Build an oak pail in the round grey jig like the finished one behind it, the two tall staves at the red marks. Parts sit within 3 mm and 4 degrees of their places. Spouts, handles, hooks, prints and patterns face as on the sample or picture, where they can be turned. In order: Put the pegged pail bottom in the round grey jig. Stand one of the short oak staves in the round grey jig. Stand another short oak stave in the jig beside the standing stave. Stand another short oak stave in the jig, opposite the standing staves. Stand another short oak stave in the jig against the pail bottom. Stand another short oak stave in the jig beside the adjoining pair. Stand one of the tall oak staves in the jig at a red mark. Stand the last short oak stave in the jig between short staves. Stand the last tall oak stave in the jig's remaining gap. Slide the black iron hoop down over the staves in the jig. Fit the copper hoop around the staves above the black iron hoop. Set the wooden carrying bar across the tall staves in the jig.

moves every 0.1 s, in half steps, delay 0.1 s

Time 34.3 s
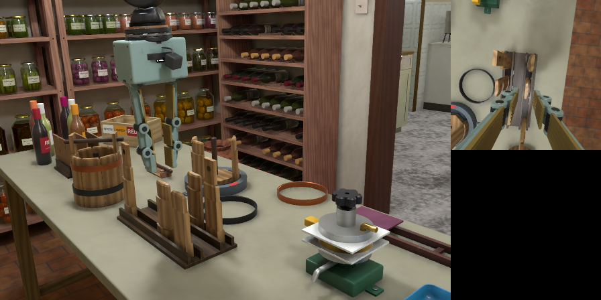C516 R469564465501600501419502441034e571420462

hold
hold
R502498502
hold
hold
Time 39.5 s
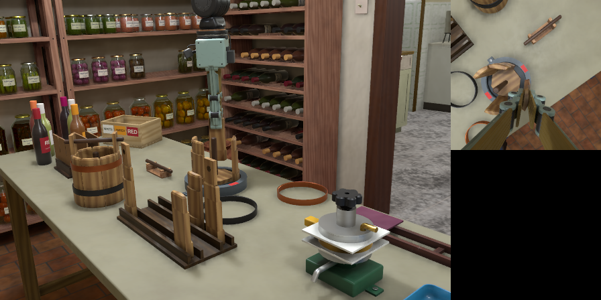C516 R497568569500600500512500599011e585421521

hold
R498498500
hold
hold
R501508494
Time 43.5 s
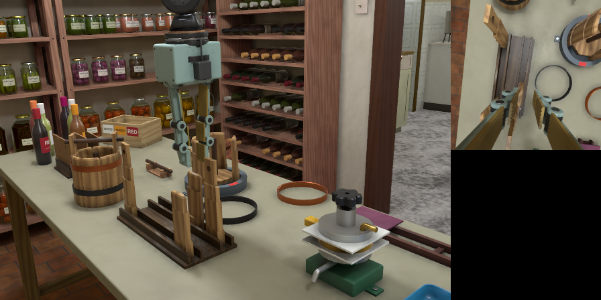C516 R485566481500600501579499561034e579410471

R497502486
hold
R500500502498500502500
R500500500
hold
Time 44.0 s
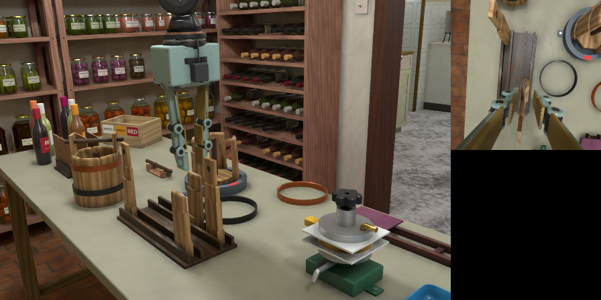C516 R485567477500600500581500559034e578410469

R500502500
R500514500500498500500
R502526502500496500500
R502544502
R502554500
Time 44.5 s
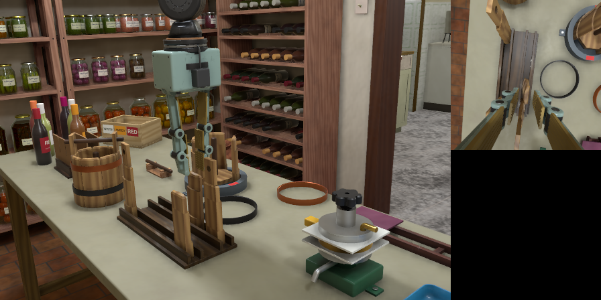C516 R485570478500600500580500560034e577412469

R500546500
R502526500500500500466
R500510500
hold
hold
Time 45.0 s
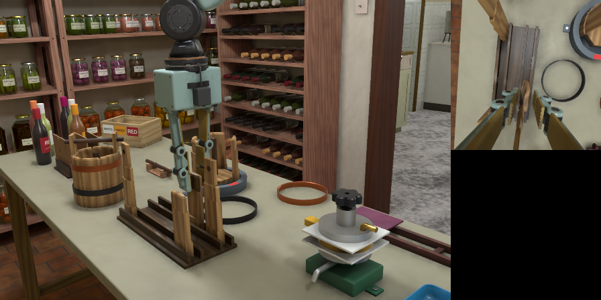C516 R485579478500600500580500560029e573417470

hold
hold
R500498500
R500486500
R500472500
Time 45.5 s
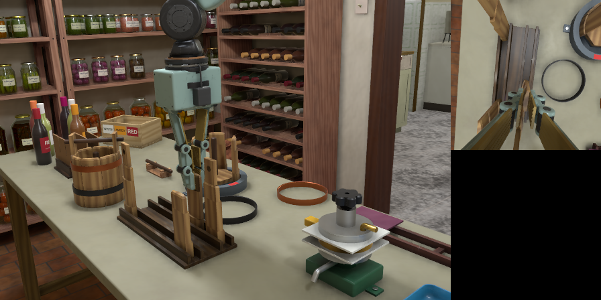C516 R485579478500600500580500560011e573417470

R502444500
R501426506500498500500
R505422533500486498500
R508436565500472498500
R511462597498462498500
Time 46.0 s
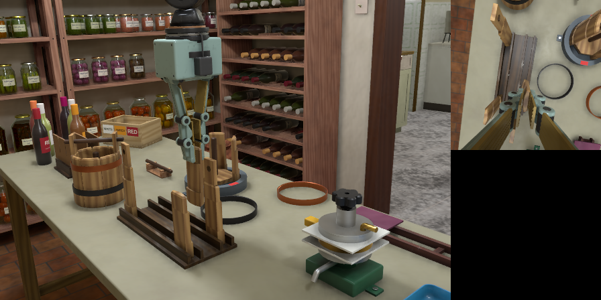C516 R486562482499600501575500566011e580409470

R515480616498454500500
R515494626500450500500
R517496626502448500500
R517500624502448500500
R515508618504450500500
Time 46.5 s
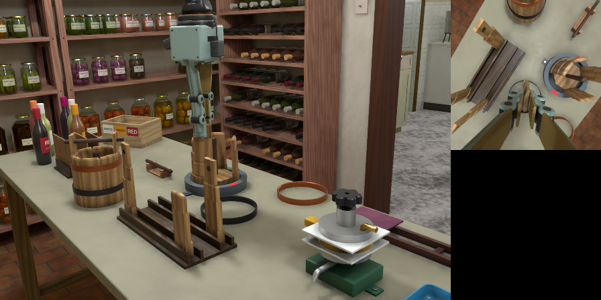C516 R490558513500600498539502592011e584407488

R513526598504460500500
R510544571504472500500
R504544541504484500500
R501534514
R500516500504498500500
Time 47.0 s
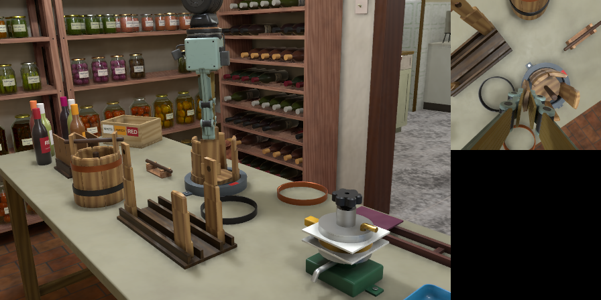C516 R492566533500600498512502599011e583413501

hold
hold
hold
hold
R499508506
R501518512
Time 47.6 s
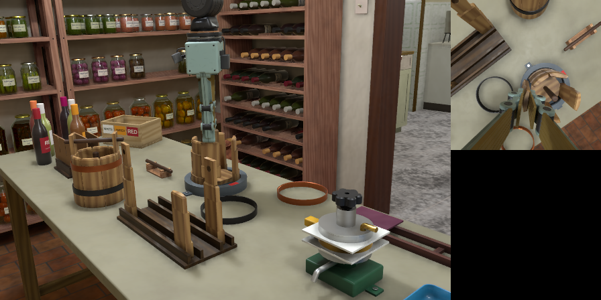C516 R492568533500600500512500599011e582414501

R501528516
R503530514
R501528510
R501524506502500502500
R500518502
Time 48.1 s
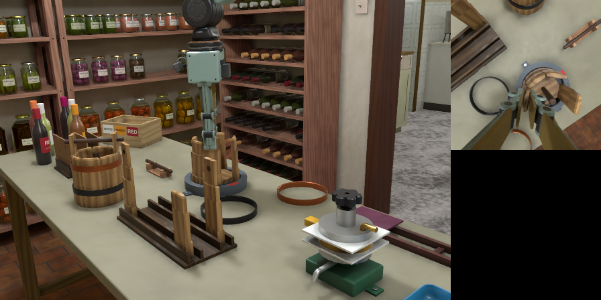C516 R493574536500600500512500599011e580418504

R500516500504500500500
R500510500
R500508500502500498523
R500504502500500500500
R500502502
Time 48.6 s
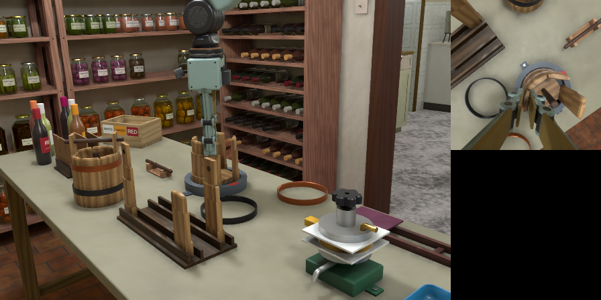C516 R493578536500600501512499599011e579419504

hold
hold
hold
R500498500
R500486500
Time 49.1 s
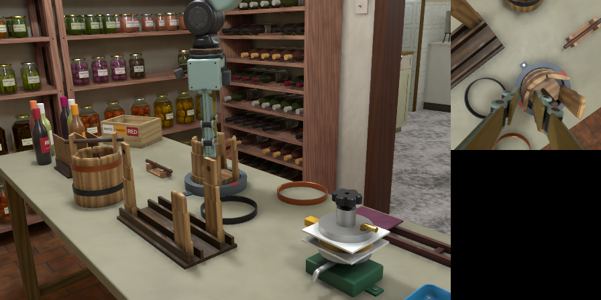C516 R493578537500600501512499599034e579419504

R500470500
R500440500
R500416496
R502406474500508500500
R501418446500516498500
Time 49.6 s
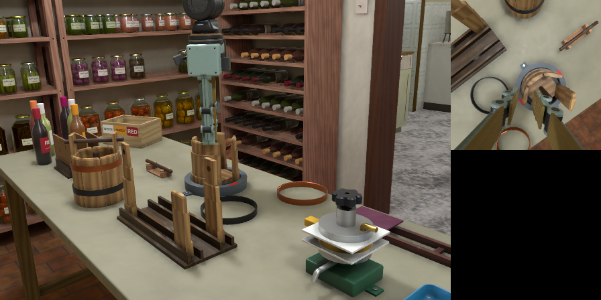C516 R493566536499600501512499599034e583413502

R502446410498524498500
R503472382498532498500
R504492370498536498500
R504500368498536498500
R504502370498538500500
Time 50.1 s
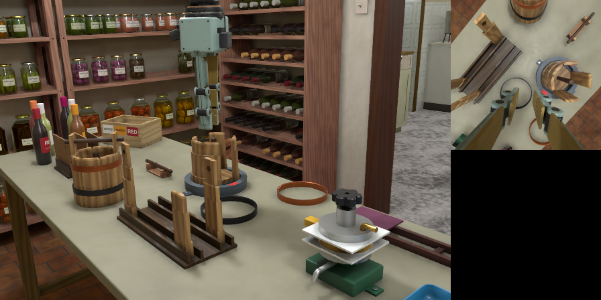C516 R493553512499600501535499594034e588402487

R502500370496538500500
R504500368496536500500
R502500372496534500500
R503500382496532500500
R503500402496528500500
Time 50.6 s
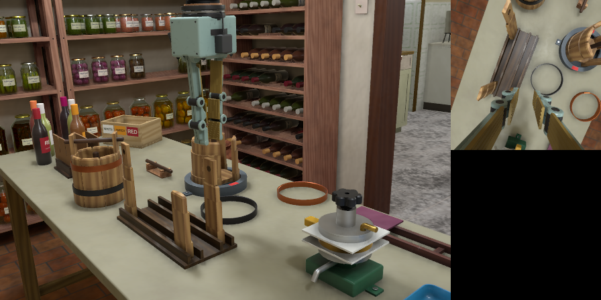C516 R494553477499600502565499576034e589398468

R502500432496520500500
R500500458496512500500
R500500482
hold
R500500500
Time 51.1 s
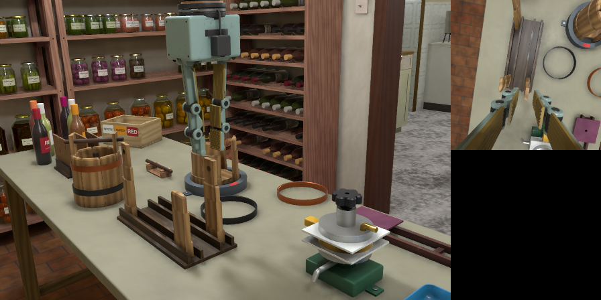C516 R495553461499600501577500564034e589397459

hold
R500502500498502500500
R500514502498506500500
R502530504500508500500
R502548502
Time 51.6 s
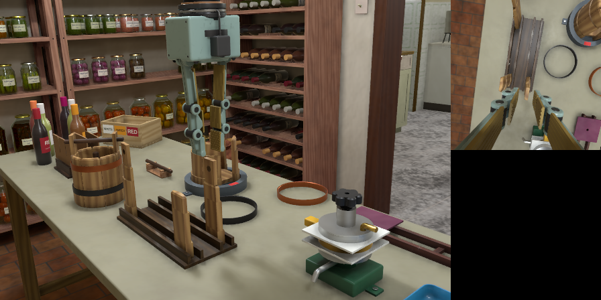C516 R495554461500600500578501563034e589398460

R502556500500502500500
R500548500
R500530500500500500466
R500512500
hold
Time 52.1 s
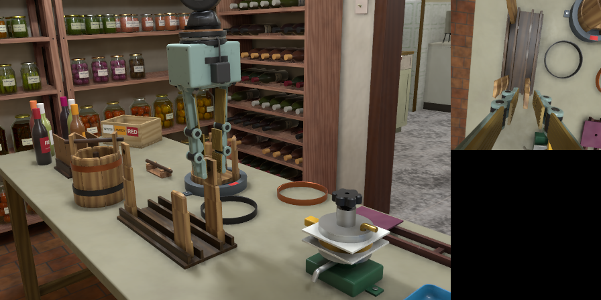C516 R495566461500600500579500561034e584404460

hold
hold
hold
R500496500
R500484500
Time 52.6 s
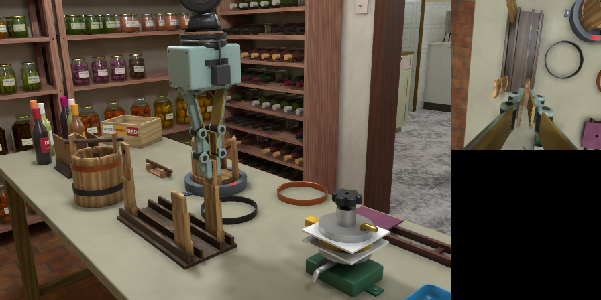C516 R495567461500600500579500561008e583404460

R500468500
R500438500
R501416508500506500500
R506414539500524498500
R511436575498544498500
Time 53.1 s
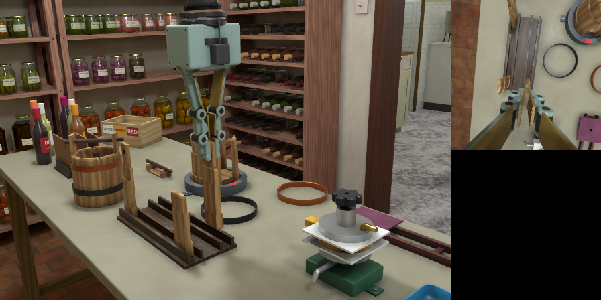C516 R495554462499600500580500560008e589398460

R514464610498562498500
R516486628500572500500
R518498634502578500500
R518500634502578498500
R518498632502578498500
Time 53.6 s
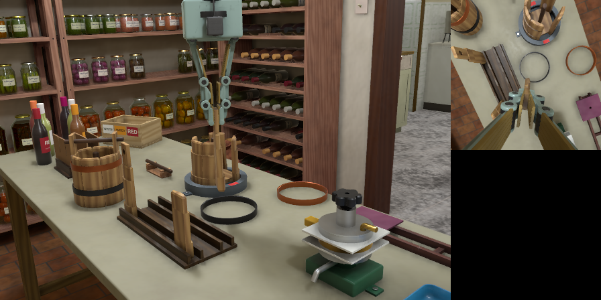C516 R499545490500600499600500507008e595393475

R518500632504578498500
R520502632504578500500
R518508628504576500500
R514528612504564500500
R510546585504548498500
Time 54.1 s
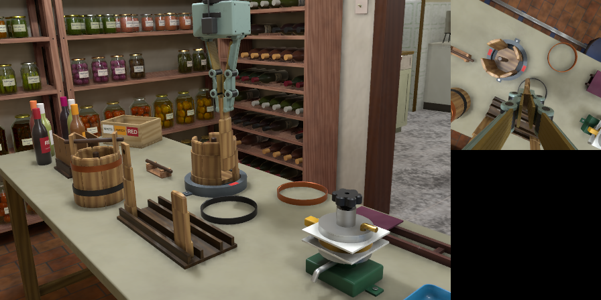C516 R504546525500600498579499438008e597396494

R506550549504528498500
R502536518504512500500
R500520502
hold
hold
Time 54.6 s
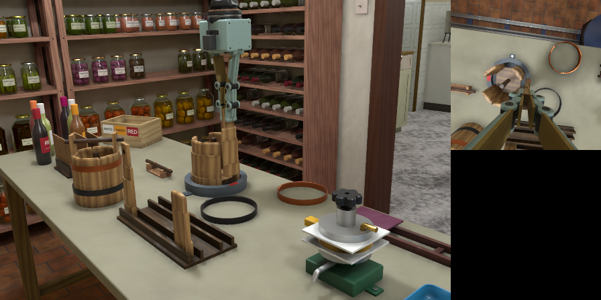C516 R505555537500600499561499421008e594401502

hold
R498508502
R493518507
R491528511
R491530513
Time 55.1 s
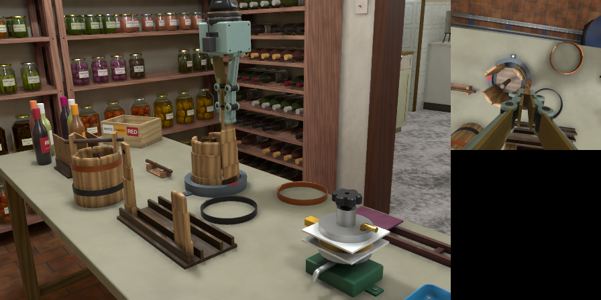C516 R505557538500600500562500421008e593403503

R493528509
R498524504502500502500
R500518500
R500514500502500502500
R498510500
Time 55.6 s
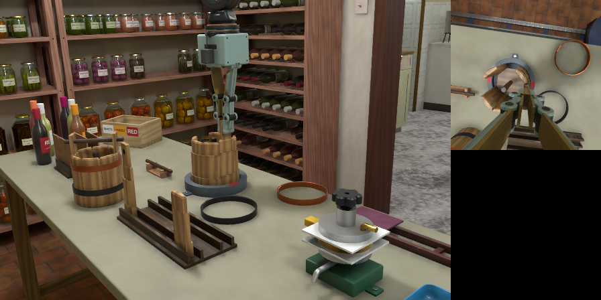C516 R503564540500600500561500421008e590407505

R500508500500500500525
hold
hold
hold
hold
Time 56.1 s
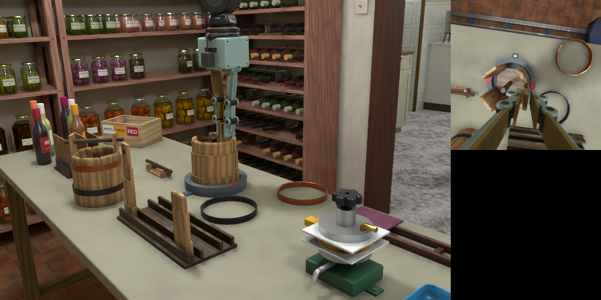C516 R503566540500600500561500421027e589407505

hold
R500498500
R500488500
R500474500
R500448500
R498428496500498500500
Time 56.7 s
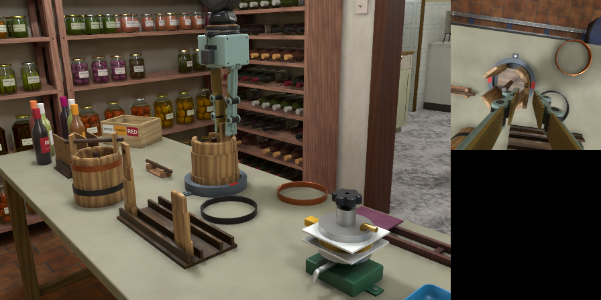C516 R503563540499600500561501421034e590406504

R494424477500490500500
R488440455500478498500
R479474424500462498500
R473504399500452498500
R468524385500446498500
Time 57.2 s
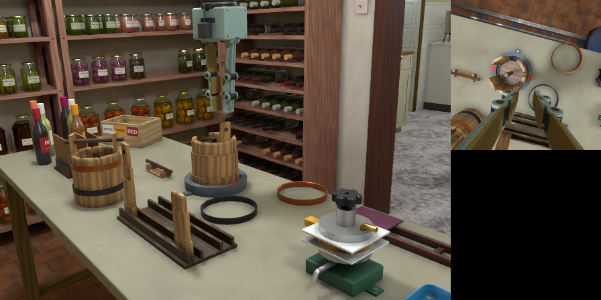C516 R501548531499600500573501432034e595399497

R471526383500444498500
R470528385498444500500
R470528385498444500500
R468528385498444500500
R468526385498444502500
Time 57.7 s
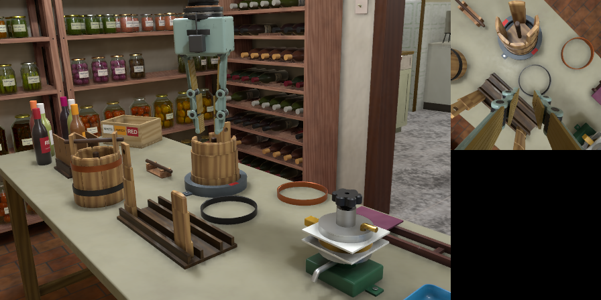C516 R493555500500600501597500477034e587402480

R470528387496446502500
R470530385496446500500
R470530385498444500500
R470526387498446502500
R473522399496452502500
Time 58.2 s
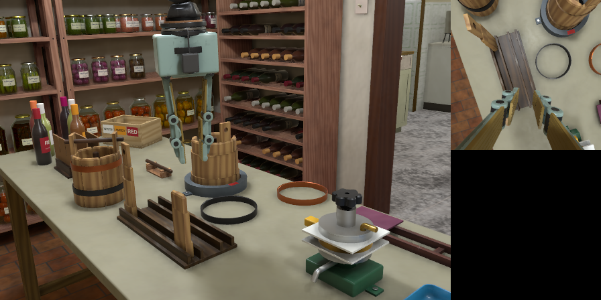C516 R485562469501600501596499529034e580408463

R477520418496460502500
R485514442496472502500
R491510465498484502500
R495504488498494502500
R498500496
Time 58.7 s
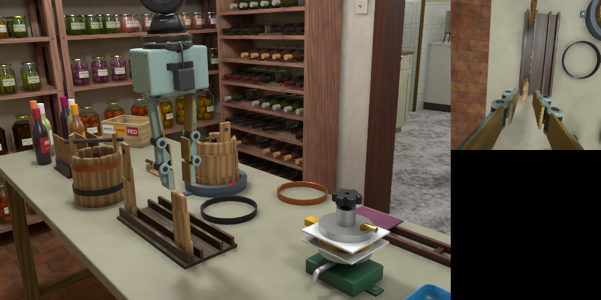C516 R480567449501600501581499558034e575414452

hold
hold
R500514502498496500500
R500528502500494500500
R500546502500496500500
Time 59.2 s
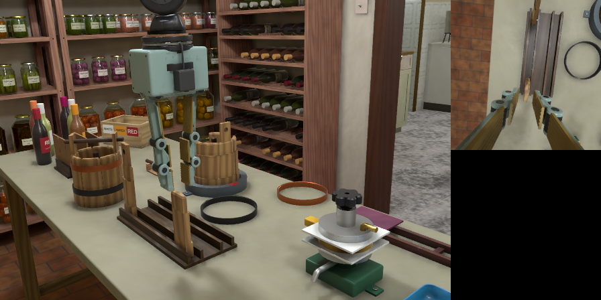C516 R480567449500600500580500560034e575414453

R500552500
R500544502
R500528500500500502467
R502510500
hold
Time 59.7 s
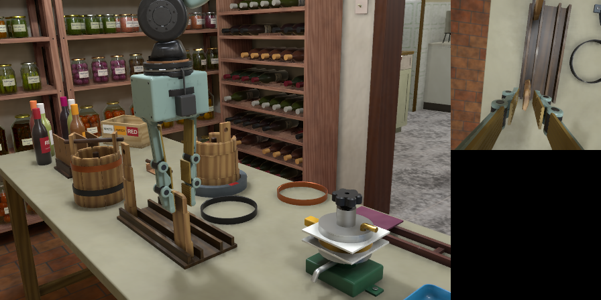C516 R479578449500600500579500561034e571419453

R500500500
hold
hold
R500498500
R500486500
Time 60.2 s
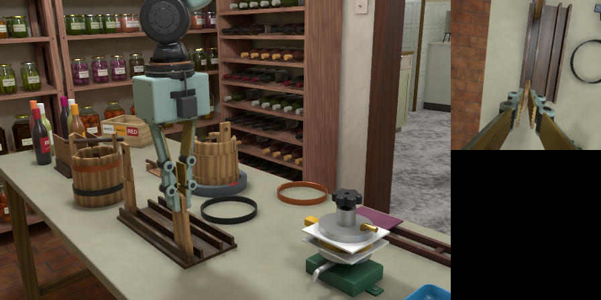C516 R479579449500600500579500561011e571419453

R500470500
R500440500
R500412502
R505388514500500498500
R509384533
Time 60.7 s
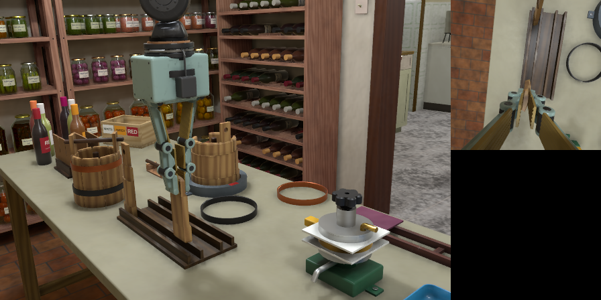C516 R479567449499600500579501561011e576413453

R516398564
R522416590
R526438609
R529448617
R531454619
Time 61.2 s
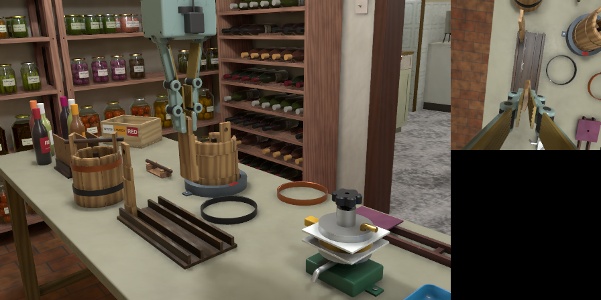C516 R484542467499600499579501561011e588399463

R531454619
R531454619
R529456619
R529454619
R531456619
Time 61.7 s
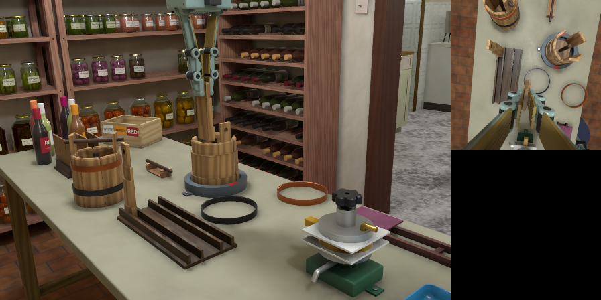C516 R492529499499600499579501561011e597392479

R531454619
R529454621
R529458621502498498500
R531470621
R531486623
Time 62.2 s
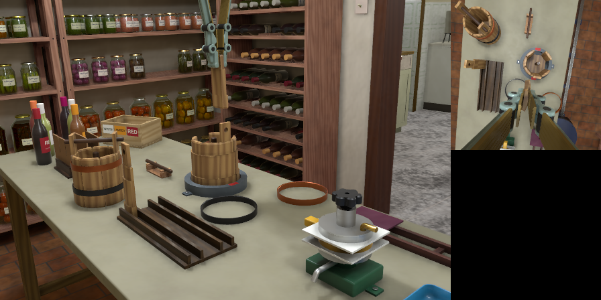C516 R501517531500600499579501562011e604389494

R531506621
R527544605
R521580580
R510612545
R504626518
